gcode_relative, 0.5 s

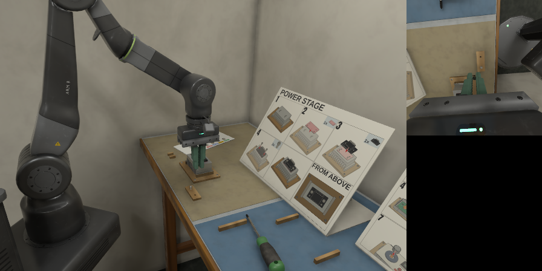R 290 -331 92, 0 -1 -100, -66 75 -1, 8. Camera -439 -569 518, 88 27 -40, 30 -95 1

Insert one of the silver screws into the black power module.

G91 G1 X83.7 Y10.4 Z7.0 A0.0 B0.0 C0.0 S0.0
